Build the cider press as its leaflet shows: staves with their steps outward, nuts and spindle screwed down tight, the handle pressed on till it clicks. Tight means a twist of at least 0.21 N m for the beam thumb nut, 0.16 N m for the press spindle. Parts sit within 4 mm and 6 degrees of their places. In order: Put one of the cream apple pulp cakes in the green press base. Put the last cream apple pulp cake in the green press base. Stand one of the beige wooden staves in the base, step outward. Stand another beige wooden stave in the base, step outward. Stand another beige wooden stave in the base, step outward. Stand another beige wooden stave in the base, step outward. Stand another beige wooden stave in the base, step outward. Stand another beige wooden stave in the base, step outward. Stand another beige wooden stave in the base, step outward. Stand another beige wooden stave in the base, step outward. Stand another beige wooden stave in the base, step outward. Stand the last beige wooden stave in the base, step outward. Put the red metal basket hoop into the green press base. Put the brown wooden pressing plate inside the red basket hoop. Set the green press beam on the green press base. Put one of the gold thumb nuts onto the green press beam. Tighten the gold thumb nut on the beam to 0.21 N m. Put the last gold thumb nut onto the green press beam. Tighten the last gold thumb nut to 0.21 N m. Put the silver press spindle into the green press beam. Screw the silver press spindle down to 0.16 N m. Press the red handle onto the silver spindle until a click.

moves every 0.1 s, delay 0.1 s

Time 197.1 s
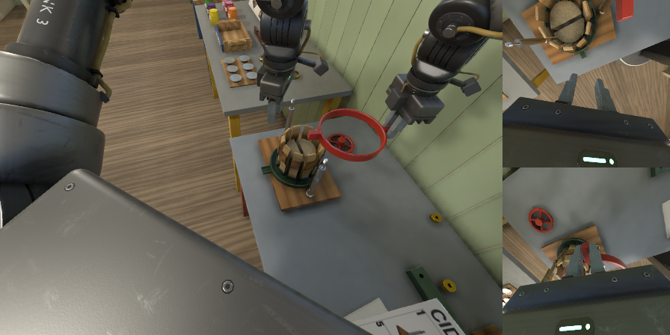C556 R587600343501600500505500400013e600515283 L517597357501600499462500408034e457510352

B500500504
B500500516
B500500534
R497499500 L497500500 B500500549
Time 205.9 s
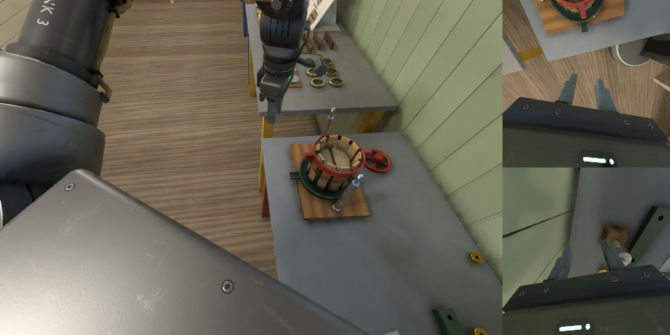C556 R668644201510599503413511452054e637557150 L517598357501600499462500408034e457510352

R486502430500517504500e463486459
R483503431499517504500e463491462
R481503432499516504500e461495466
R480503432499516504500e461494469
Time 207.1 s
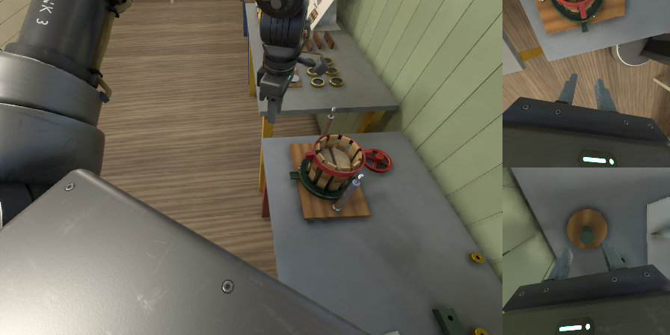C556 R655645147500600500400500494054e606549122 L517597356501600499462500408034e457510352

R498516500
R498532501
R498539501499500500500
R500534501e505519504
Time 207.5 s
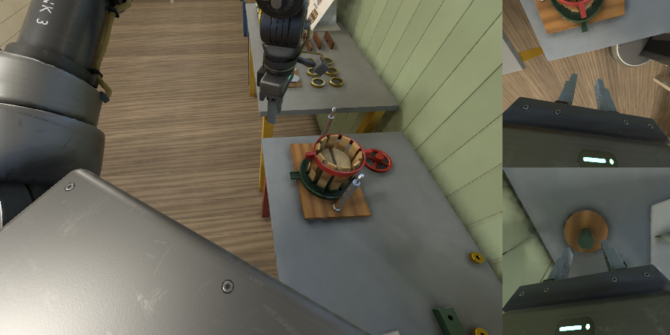C556 R654653147500600500400500494054e608551123 L517597357501600499462500408034e457510352

R500526500
R500519500
R500510500
hold
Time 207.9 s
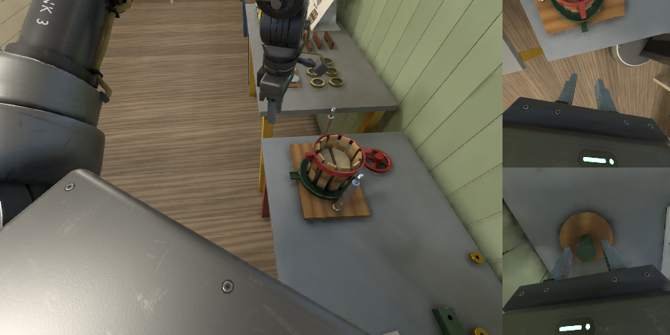C556 R654663147500600500400500494054e610558124 L517597357501600499462500408034e457510352

hold
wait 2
R499500500500500500460
R499500500500500500460
R500500500500500500460
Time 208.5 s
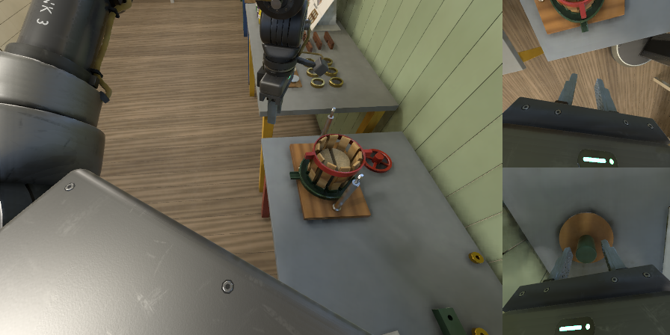C556 R654663147500600500400500494054e610558125 L517598357501600499462500408034e457510352

R500499500500500500460
R500499500500500500466
hold
hold
hold
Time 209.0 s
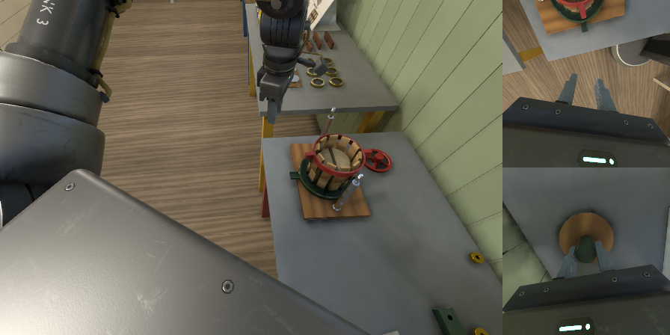C556 R654663147500600500400500494033e610558124 L517598357501600499462500408034e457510352

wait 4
R500499501
hold
hold
hold
R500481504501499499500
R500462511502497499500e492482494
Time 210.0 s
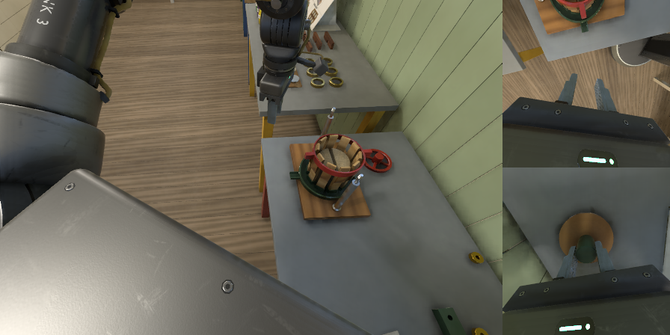C556 R654663148500600500400500494033e610558125 L517598357501600499462500408034e457510352

R501450526504493499500e494480495
R501450542506490498500
R503453554507488498500
R503457559508487498500e513478509
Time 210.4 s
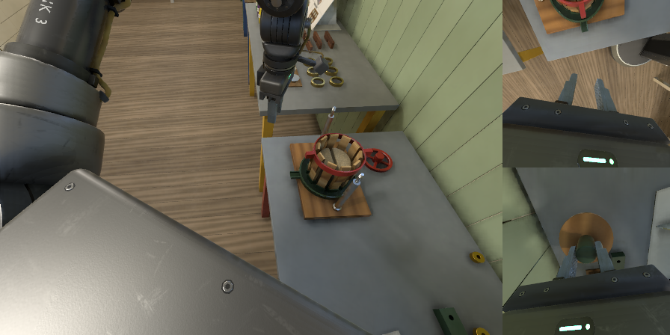C556 R655644159503600505401503485033e608551123 L517597357501600499462500408034e457510352

R502461562508487498500
R499465562508487498500
R497468565508486498500e522489517
R495471567508485499500
